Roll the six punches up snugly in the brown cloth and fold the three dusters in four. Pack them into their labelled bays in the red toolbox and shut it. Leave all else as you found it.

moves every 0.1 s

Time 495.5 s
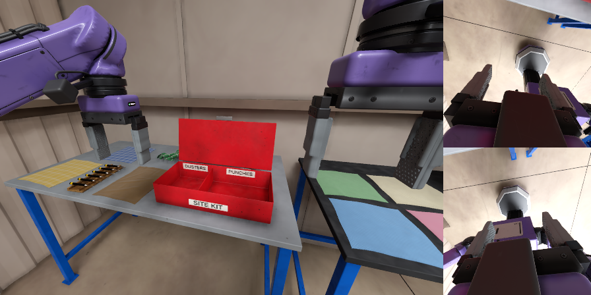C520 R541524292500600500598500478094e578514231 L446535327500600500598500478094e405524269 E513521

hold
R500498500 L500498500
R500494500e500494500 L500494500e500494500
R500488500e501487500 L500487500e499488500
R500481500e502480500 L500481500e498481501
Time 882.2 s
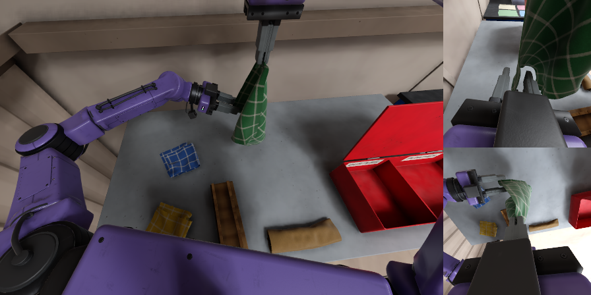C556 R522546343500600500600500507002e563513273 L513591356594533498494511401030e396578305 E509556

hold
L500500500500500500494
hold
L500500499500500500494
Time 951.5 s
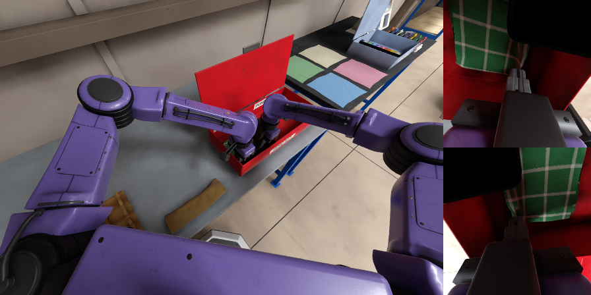C556 R540642349493600495439500580004e596562292 L517642332503600502561500420004e439556318 E509556

hold
hold
hold
R500500500500500500512 L500499499500500500512
hold
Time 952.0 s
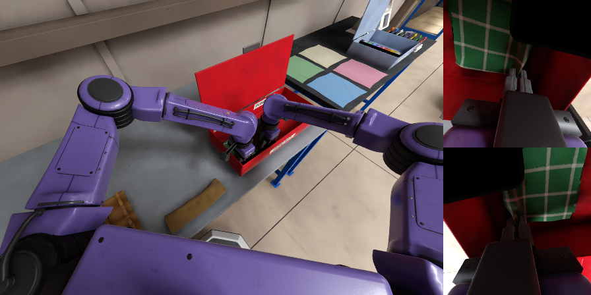C556 R540642349493600495439500580016e596562292 L517642332503600502561500420017e439556318 E509556

hold
L500500500
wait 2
R501500499 L501500499
hold
R502499498 L501500498
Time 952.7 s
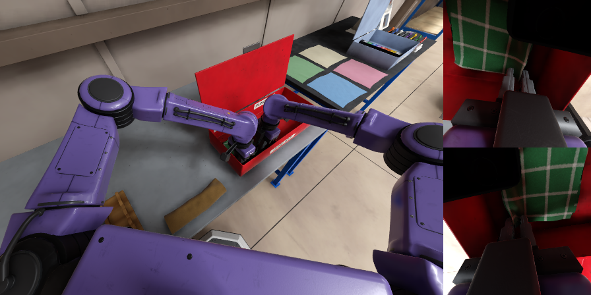C556 R540642349493600495439500580016e596562292 L517642332503600502561500420016e439556318 E509556

R502499498 L501500498
R502500497 L502500497
R503500495 L503500496e503504501
R504500494 L504500494
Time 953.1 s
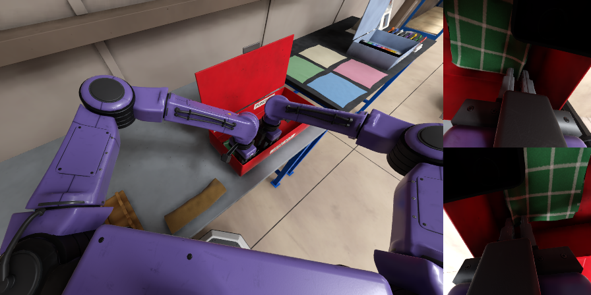C556 R541642348493600495439500580016e598562291 L518642331503600502561500420016e439556318 E509556

R504500494 L505500493
R504500494 L505499494
R503497495 L504497495
R503494497 L502495497
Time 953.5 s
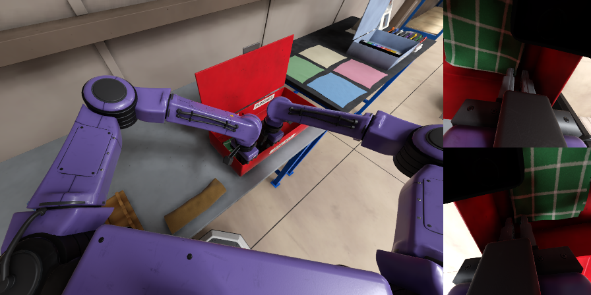C556 R542642346493600495440500580016e600562290 L520642328503600502561500420016e441556318 E509556

R501490498 L501491498
R500488499 L500487499
R500485500 L500485499
R500485500 L500484500
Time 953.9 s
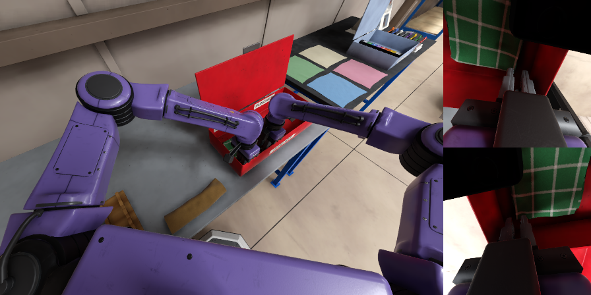C556 R543637345493600495439500580016e600559289 L520637328503600502561500420016e440553317 E509556

R500484500 L500484500
R500485499e502496498 L500485500
R500483500 L500484500e497494498
R499481500 L500481500e497494498
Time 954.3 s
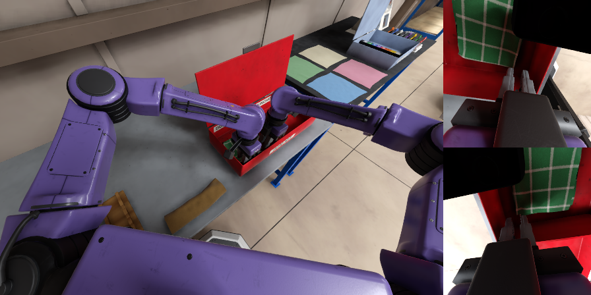C556 R543631345493600495440500580016e601557288 L520631328503600502561500420016e439550317 E509556

R498476501 L499477501e495491497
R498472502 L498472502e495487496
R497470503 L496470503e494486495
R496470504 L496470504e494486495
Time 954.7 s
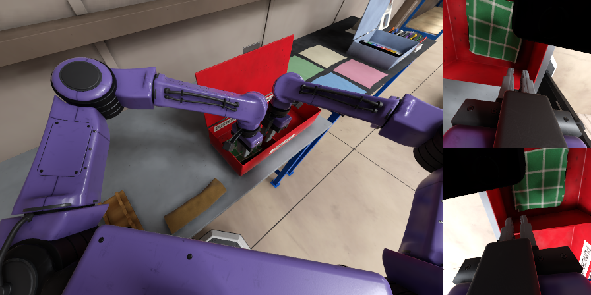C556 R542621346493600495440500580016e601553287 L519621329503600502561500420016e437546315 E509556

R495470505 L495470504e494487495
R495470505 L495470505e494487495
R495472504 L495471505e494489495
R495474504 L496473504
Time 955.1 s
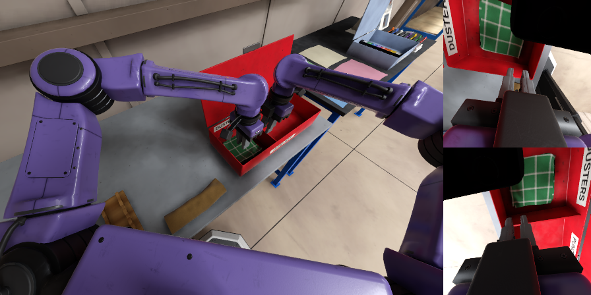C556 R540610348493600495439500580016e598548287 L517610331503600502561500420016e435541313 E509556

R496479503 L496480503
R498486503 L497486502
R499493501
L500497501
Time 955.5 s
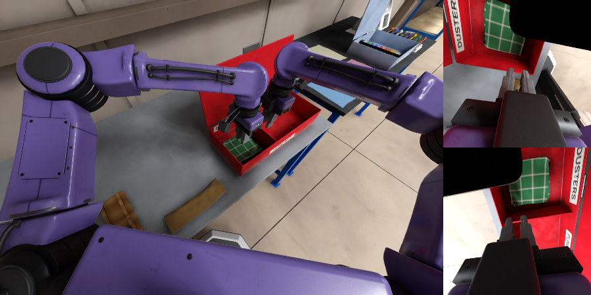C556 R539606349493600495439500580016e596545287 L516606331503600502561500420016e434539312 E509556

hold
hold
R500500500
R500500500500500500534 L499500499500500500534
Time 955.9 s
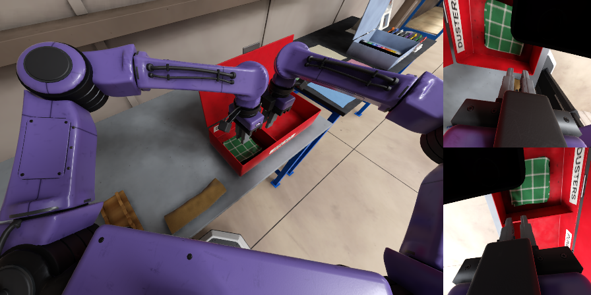C556 R539606349493600495439500580016e596545287 L517605331503600502561500420016e434538312 E509556

R497500499 L497501499
R494501498 L493501498
R487501496500501500500 L487502497500501500500
R482502494500502500500 L480502496500502500500
